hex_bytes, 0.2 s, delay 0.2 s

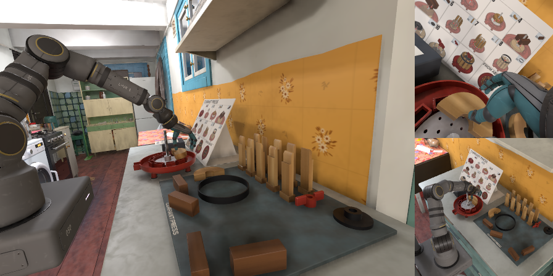R -113 197 803, -9 98 17, 95 3 32, 50, tips 13 8 104, 18 70 105, 3 71 106. Base. Camera 282, -2 20 98, 100 8 0

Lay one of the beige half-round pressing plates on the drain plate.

7F283D8C67FB7A18035F58008008008008008008007F1800800800800
